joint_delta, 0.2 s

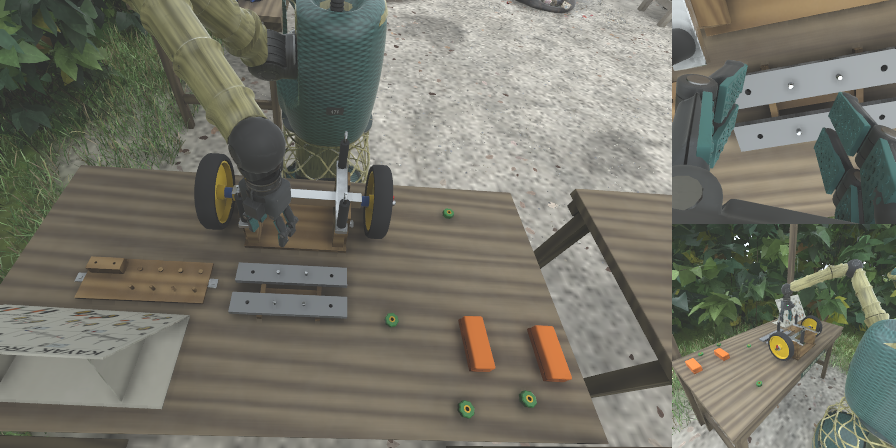R joints 145 27 32 98 -41 -68 68, 746 -191 192, -1 1 -100, 54 84 0, 64. Torso joints 444. Base. Camera 1142 -130 768, -57 11 -82, 9 99 8

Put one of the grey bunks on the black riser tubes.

R499445451492549553729500 T501 B500500500
